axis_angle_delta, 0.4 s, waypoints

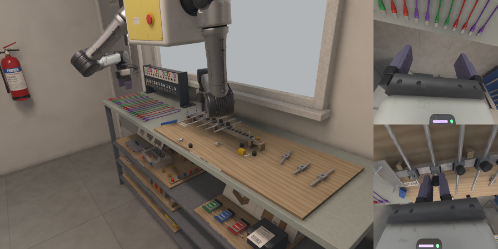R 240 43 909, 0 0 -100, -2 -100 0, 17. L 39 569 991, 0 0 -100, 0 -100 0, 94. Base. Camera -559 -888 1337, 54 75 -38, 80 -60 -6

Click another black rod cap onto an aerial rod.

right position: 0.0 0.0 -1.2; gripper: 0.0
left position: 0.0 0.0 0.0
base: 0.0 0.0 0.0
